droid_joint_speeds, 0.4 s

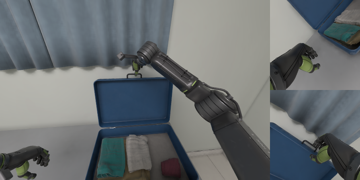R joints 98 20 -61 74 39 -76 46, 685 -93 1295, 48 2 -88, 88 2 48, 31, tips 14 24 124, 21 70 125, 4 70 125, -13 70 122, -28 73 109. L joints 72 95 -77 130 74 -51 23, 380 340 995, -1 1 -100, -95 31 1, 26, tips 15 -26 125, 21 -67 126, 4 -67 126, -13 -67 121, -28 -69 109. Torso joints 454. Base. Head -8 26. Camera 114 -11 1455, 89 -13 -44, -14 -99 0

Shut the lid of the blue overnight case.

[0.23, -0.58, 0.01, -1.30, -0.05, 0.49, -0.37, 0.67, 0.000, 0.000, 0.000, 0.000, 0.000, 0.000, 0.000, 0.000, 0.000, 0.000, 0.000, 0.000, 0.000, 0.000, 0.000, -0.04, 0.10, -0.02, -0.11, 0.19, 0.11, -0.30, 0.73, 0.000, 0.000, 0.000, 0.000, 0.000, 0.000, 0.000, 0.000, 0.000, 0.000, 0.000, 0.000, 0.000, 0.000, 0.000, 0.000, 0.000, 0.000, 0.000, 0.00, 0.00]
